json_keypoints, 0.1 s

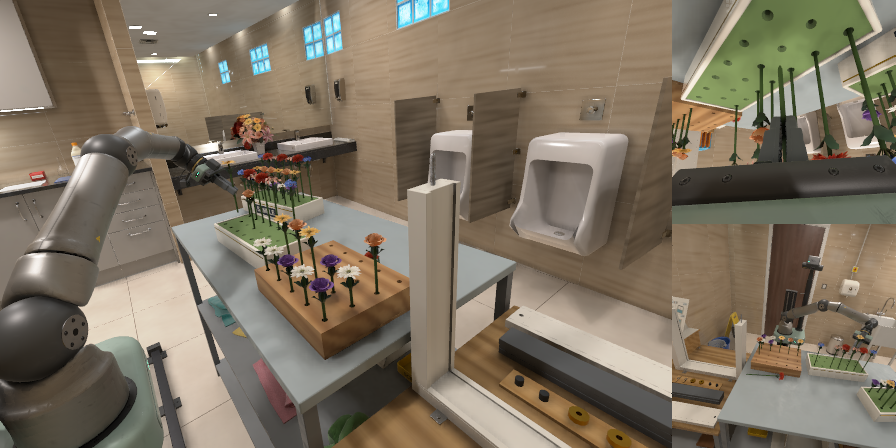R 506 484 324, 56 -47 -68, 64 77 0, 5. Base. Camera 195 -580 566, 52 78 -35, 81 -58 -10
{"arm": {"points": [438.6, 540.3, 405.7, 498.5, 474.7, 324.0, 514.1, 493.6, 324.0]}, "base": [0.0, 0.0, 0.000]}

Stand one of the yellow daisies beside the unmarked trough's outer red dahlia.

{"arm": {"points": [445.0, 565.8, 378.5, 514.8, 510.1, 297.7, 525.5, 526.9, 297.8]}, "base": [0.0, -0.1, 0.000]}
